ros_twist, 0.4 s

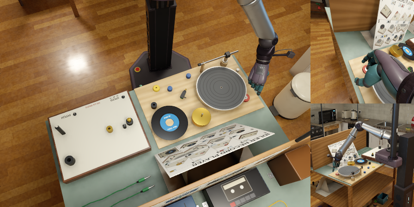R 583 344 92, 11 26 -96, 80 -60 -7, 37, tips 15 11 124, 15 82 126, 6 43 74, -10 40 66, -21 39 59. Base. Camera 1055 -263 1161, -42 8 -91, 20 98 0

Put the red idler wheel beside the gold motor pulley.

twist: {linear: {x: 0.035, y: -0.033, z: -0.050}, angular: {x: -0.86, y: 0.42, z: 0.28}}
gripper: {position: 0.037}
thumb: {thumb_x: 0.000, thumb_y: 0.000, thumb_z: 0.000}
index: {index_x: 0.000, index_y: 0.000, index_z: 0.000}
middle: {middle_x: 0.000, middle_y: 0.000, middle_z: 0.000}
ring: {ring_x: 0.000, ring_y: 0.000, ring_z: 0.000}
little: {little_x: 0.000, little_y: 0.000, little_z: 0.000}
cmd_vel: {linear: {x: 0.000, y: 0.000}, angular: {z: 0.000}}
